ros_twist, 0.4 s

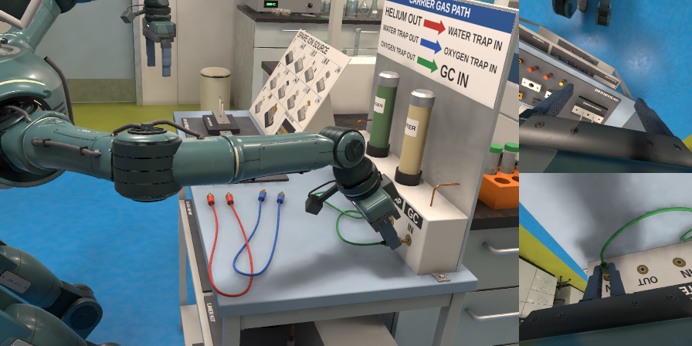R 578 -554 52, 53 -15 -83, 28 96 0, 13. L 430 214 189, 0 0 -100, 0 100 0, 110. Base. Camera -19 -1112 512, 46 79 -41, 87 -48 5

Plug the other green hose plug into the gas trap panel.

right_twist: {linear: {x: 0.040, y: -0.010, z: 0.002}, angular: {x: -0.02, y: -0.05, z: 0.00}}
right_gripper: {position: 0.000}
left_twist: {linear: {x: 0.000, y: 0.000, z: 0.000}, angular: {x: 0.00, y: 0.00, z: 0.00}}
left_gripper: {position: 0.110}
cmd_vel: {linear: {x: 0.000, y: 0.000}, angular: {z: 0.000}}
